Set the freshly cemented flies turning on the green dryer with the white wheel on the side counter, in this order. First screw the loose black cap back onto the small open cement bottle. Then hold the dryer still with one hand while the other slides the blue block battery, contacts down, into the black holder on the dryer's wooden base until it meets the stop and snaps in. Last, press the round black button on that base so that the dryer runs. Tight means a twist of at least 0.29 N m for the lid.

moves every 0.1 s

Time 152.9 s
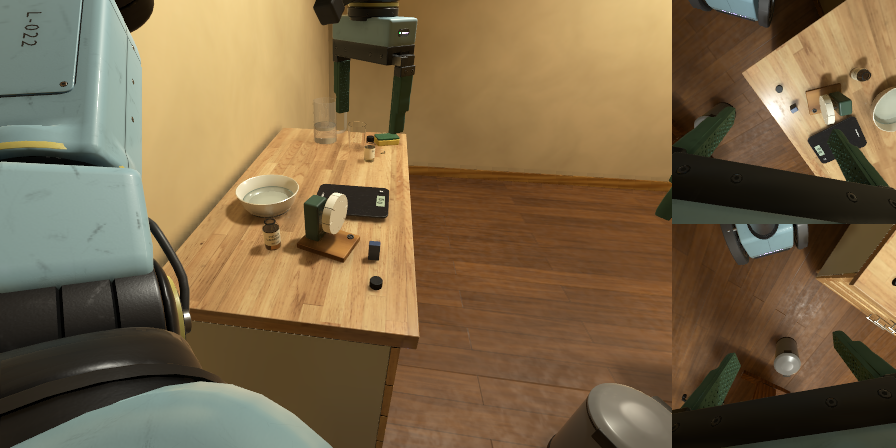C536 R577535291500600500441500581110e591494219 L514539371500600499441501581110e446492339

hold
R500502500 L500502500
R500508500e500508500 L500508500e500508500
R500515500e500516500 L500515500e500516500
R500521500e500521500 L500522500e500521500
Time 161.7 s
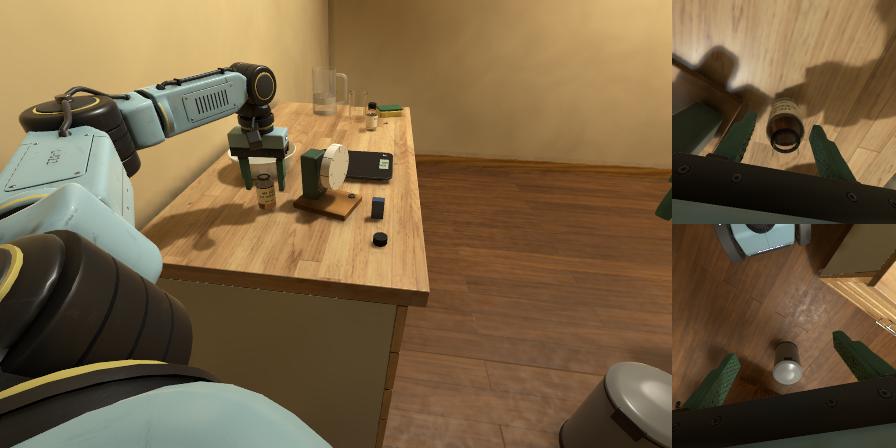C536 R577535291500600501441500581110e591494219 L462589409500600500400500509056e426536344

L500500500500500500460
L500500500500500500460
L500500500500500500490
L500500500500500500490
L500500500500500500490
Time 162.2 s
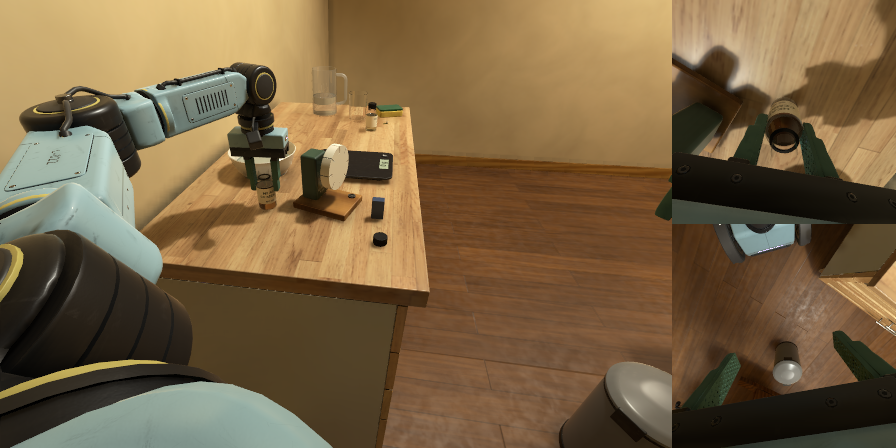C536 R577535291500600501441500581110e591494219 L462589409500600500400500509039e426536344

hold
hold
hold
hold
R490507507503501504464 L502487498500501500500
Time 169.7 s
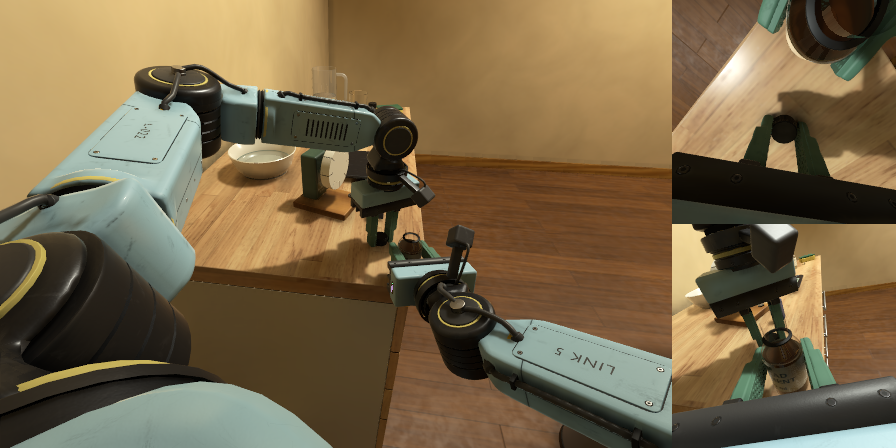C536 R532586359489521597599500511039e576548247 L523600375500600500408500461027e453530354

R500501500500500500490
R500501500500500500490
R500501500500500500490
hold
hold
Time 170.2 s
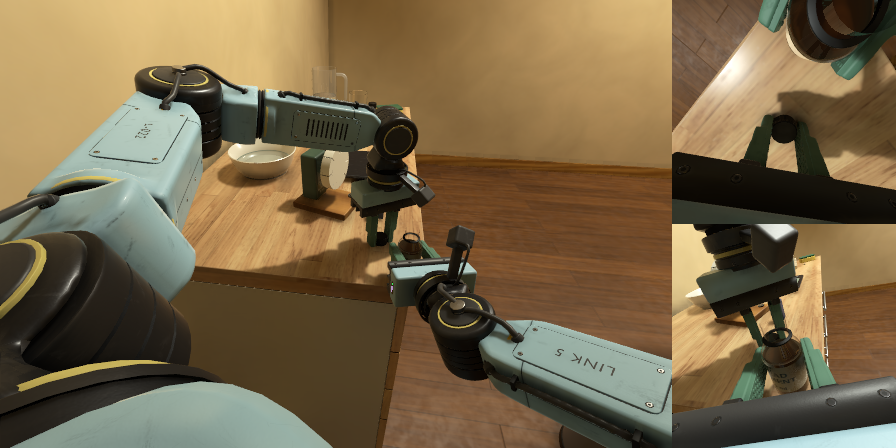C536 R532586359489521597599500511039e576548247 L523600375500600500408500461027e453530354

hold
hold
L500489500
L501476498500498500500
L504464490500492500500e497487498
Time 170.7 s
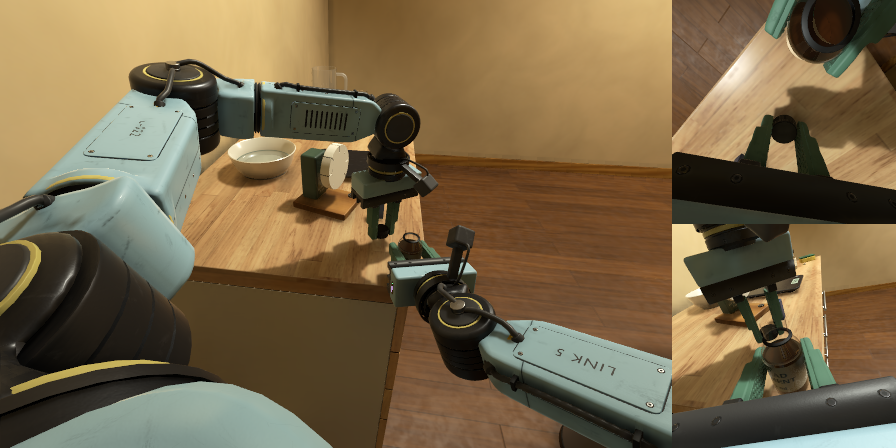C536 R532586359489521597599500511039e576548247 L523593375500600500409500458027e453529353

L508458481500486500500e500483498
L513456471500480500500
L515459465500475500500
L515467464500474500500
L513476467500476499500
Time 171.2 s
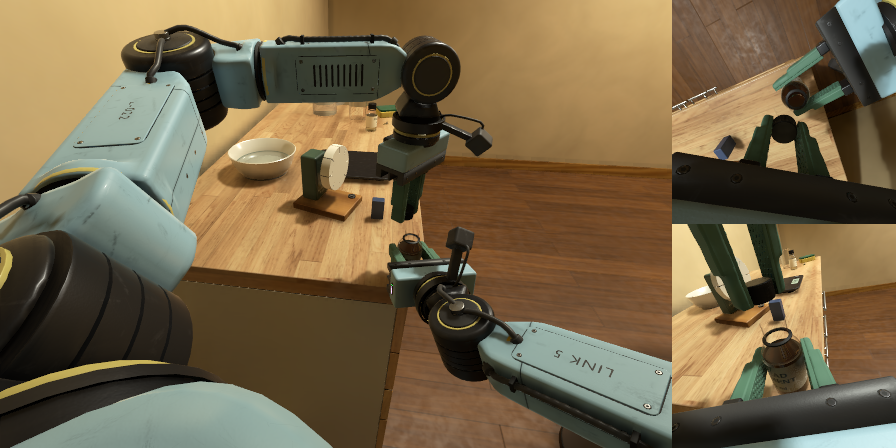C536 R532587359489520597599500511039e576549247 L530573358500600500433500426027e455521353

L509494479500484500500
L504510491499493500500
L501512498499498500500
L500505500
hold
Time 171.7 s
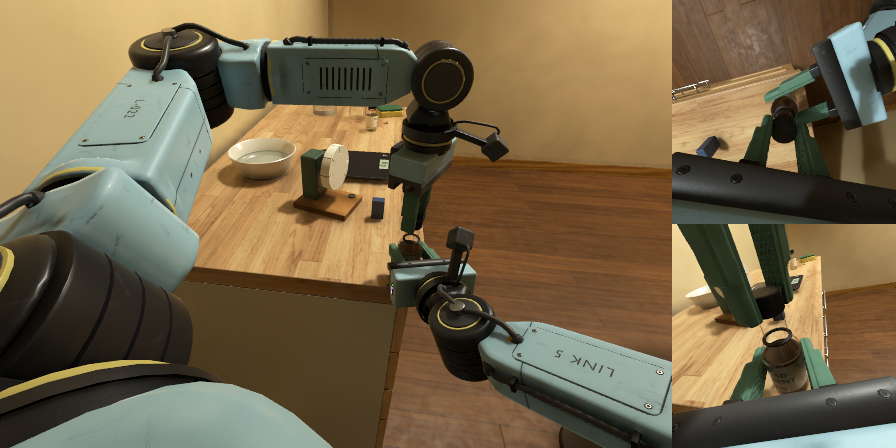C536 R532587359489520597599500511039e576549247 L532575354500600500441500419027e457520353

hold
L500502500
L500504500
L500505500
L500504500
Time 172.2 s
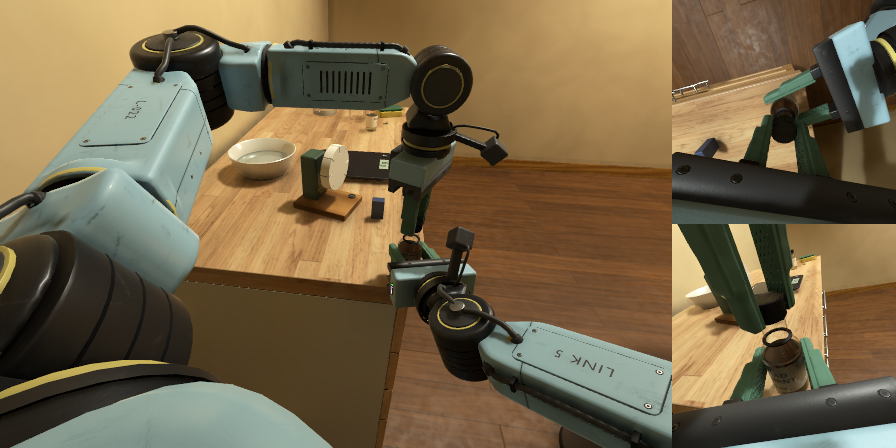C536 R532587359489521597599500511039e576549247 L532576354500600500441500419027e457521353

L500504500
L500505500
L500506500e500497499
L500506500e500497499
L501505500e500500500
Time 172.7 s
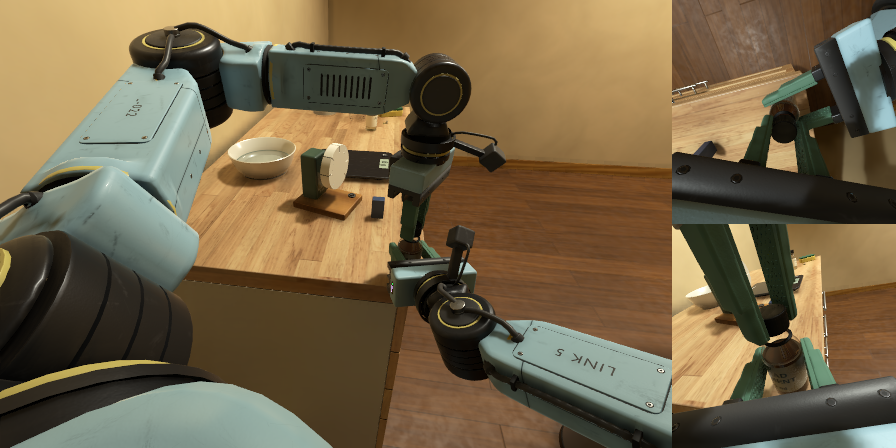C536 R532586359489520597599500511039e576548247 L532578354500600500441500419027e457520353

L500505500
L500504500
R500500500 L500500500
hold
hold
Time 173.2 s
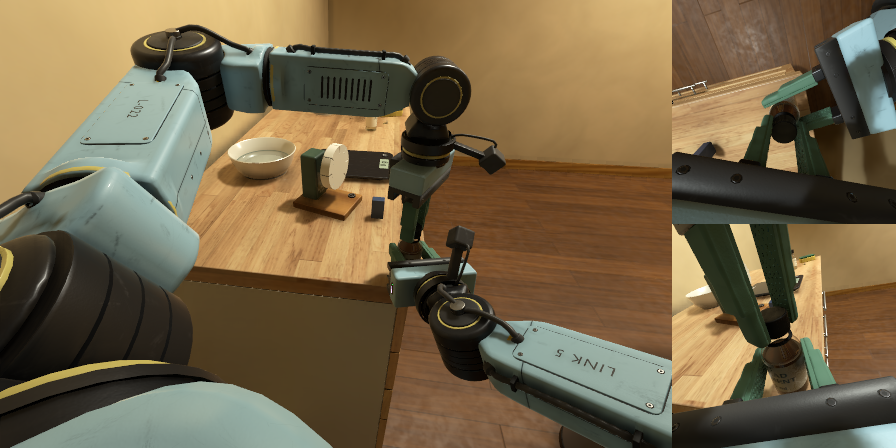C536 R532586358489521597599500511039e576548247 L532579354500600500441500419027e458520353

hold
hold
hold
L500500500500506500500
L500501500500519500500
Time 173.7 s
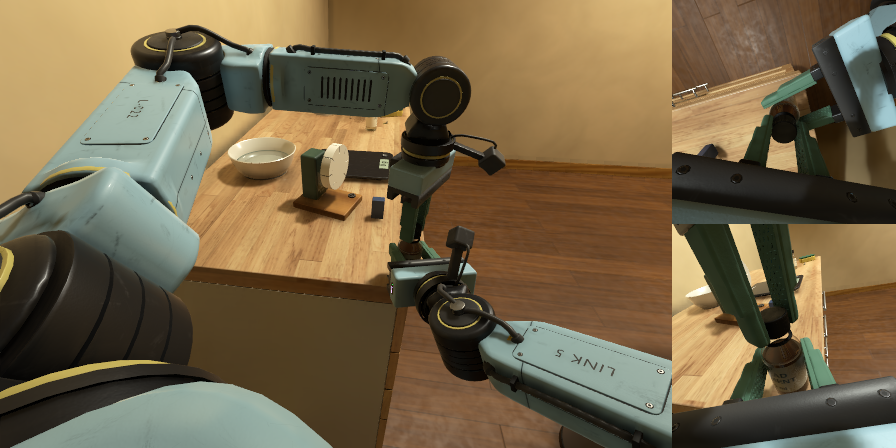C536 R532586358490521597599500511039e576548247 L532579354500600500436500423027e458520353

L500502500500532500500
L500502500500541500500
L500502499500546500500
L499502499500548501500
L499502499500548501500
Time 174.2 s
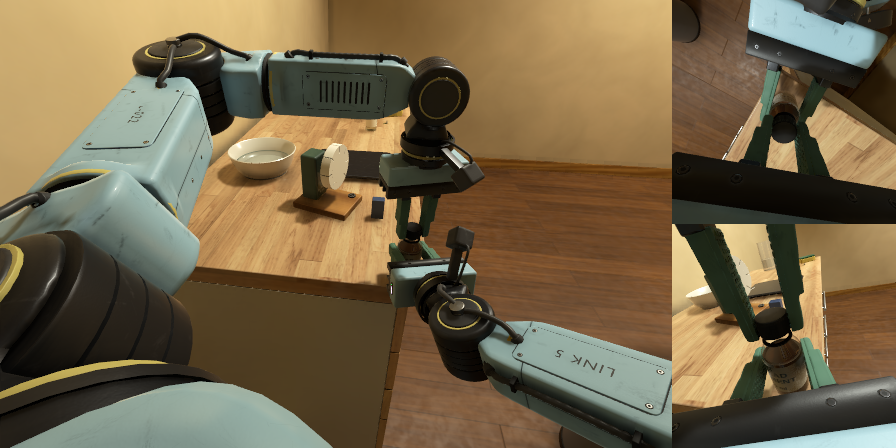C536 R532586358490520597599500511039e576548247 L532579354500600500401500483027e457522353

L499502499500548501500
L499501499500549501500
L498501499500549501500
L498502499500548501500
L498502499501548502500
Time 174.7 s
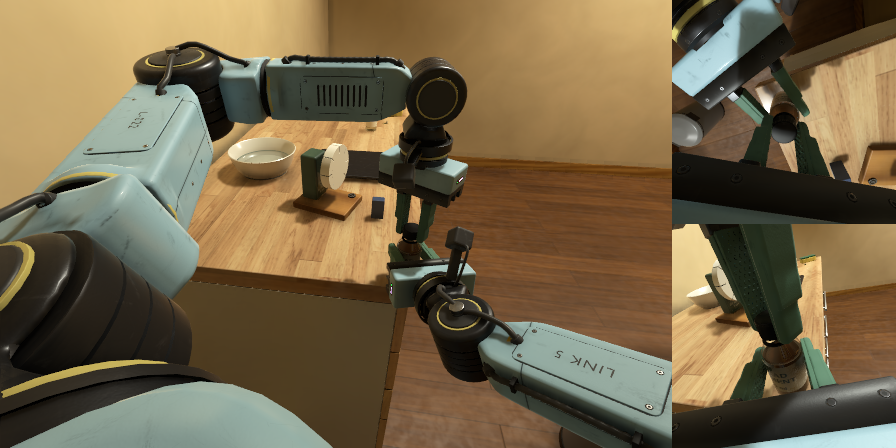C536 R531586358489520597599500511039e576548247 L532579353501600500431501573027e456525353

L498501500501549502500
L498502500500548502500
L498502501500548502500
L498502501501548502500
L498502501501548502500
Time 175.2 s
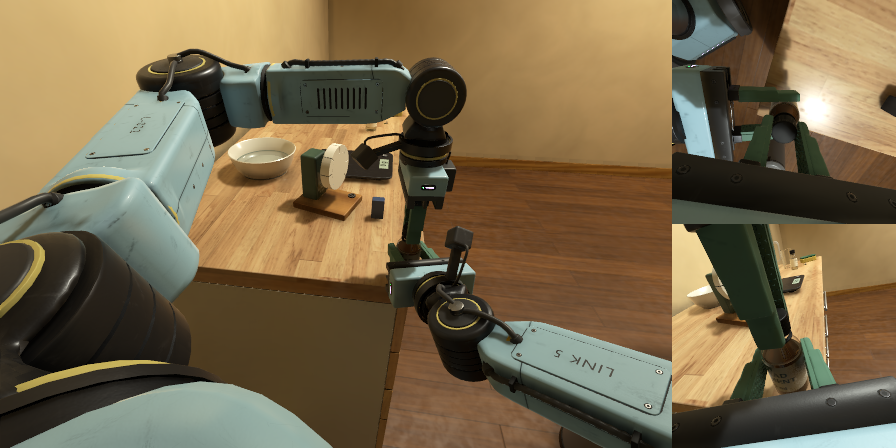C536 R531586358489520597599500511039e576548247 L532579353501600499513501599027e456527354

L498502501501548502500
L498502502501548501500
L498502502502548501500
L498501502502548501500
L499501502502548501500
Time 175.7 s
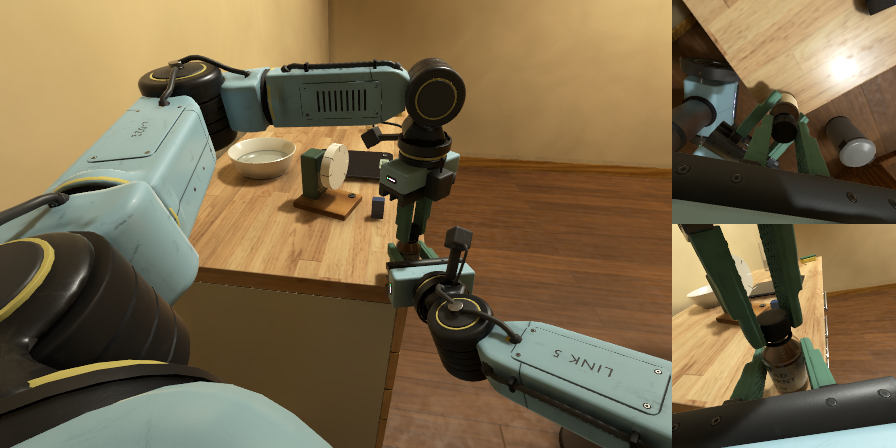C536 R531586358489520597599500511039e576549247 L531580353501600499585500552027e456528354

L499502503502548501500
L499501503502545501500
L499502503502541501500
L500501503502535501500
L500501502502530500500
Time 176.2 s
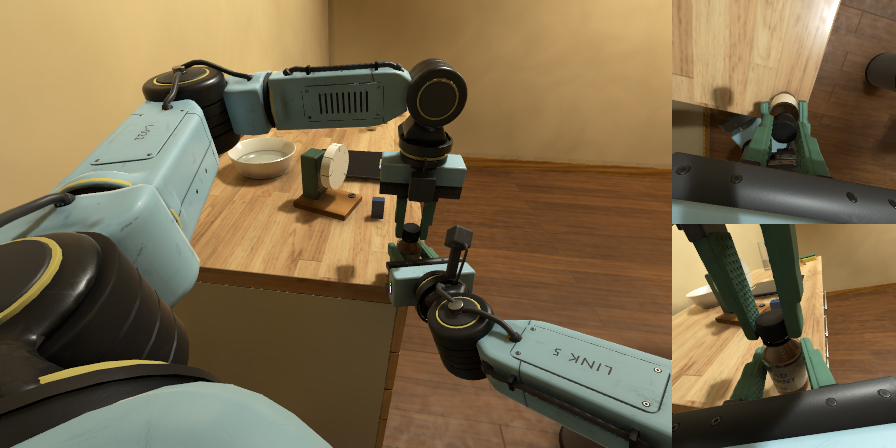C536 R531586359489520597599500511039e576548247 L532580354500600499598500480027e457530354

L500501502502525500500
L499502502501521500500
L500502502501519500500
L500501502501518500500
L500501502502515500500
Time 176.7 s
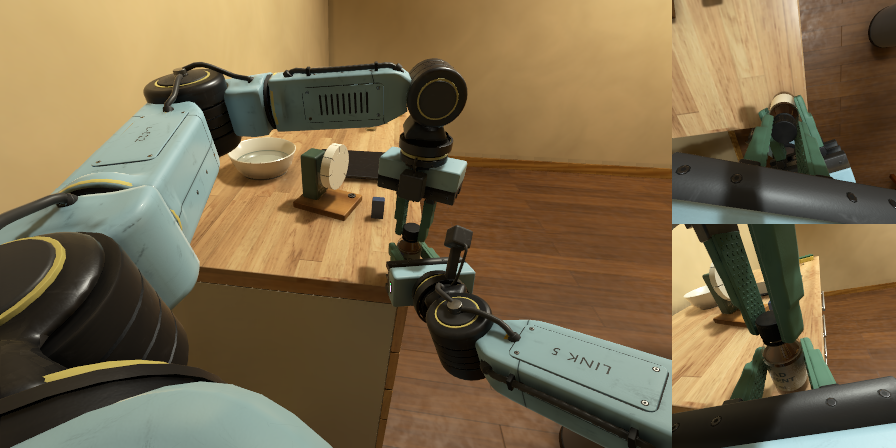C536 R532586359491521597600500510039e576548247 L532580354500600499585499447027e457530354

L499502501501510500500
L499502501501507500500
L499502501500506501500
L499502501500506501500
L499502500501507500500
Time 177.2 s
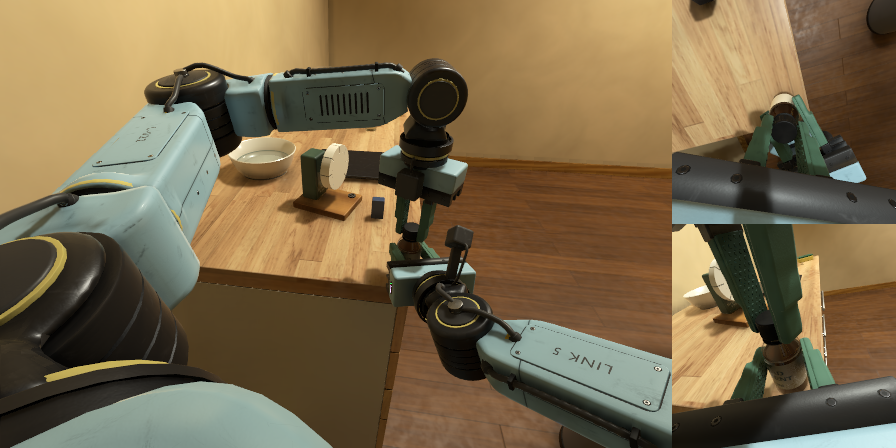C536 R532586359491521597600500509038e576548247 L532580354500600500579500438027e457531354

L499502500501507500500
R500500500500500500500 L500500500500498500500
hold
hold
hold
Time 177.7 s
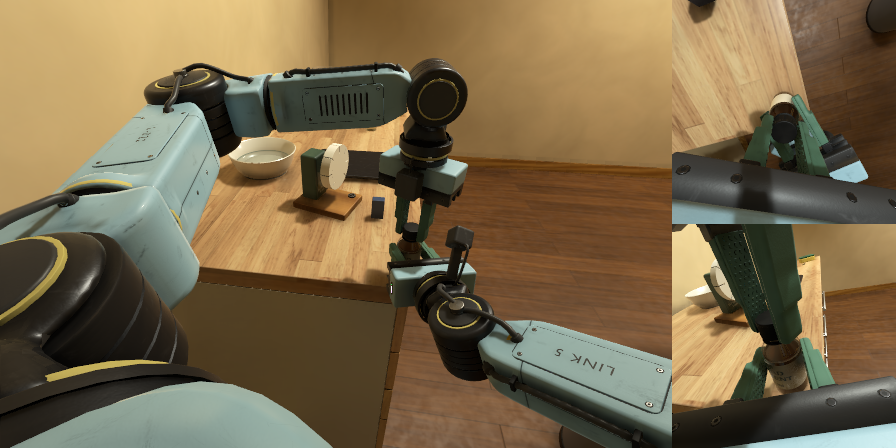C536 R532586358490521597599500510038e576548247 L532580354500600500578500438027e457531354

hold
L500500501500500500500
L500501501500504500500
L500502500500507500500
L500502500500509500500
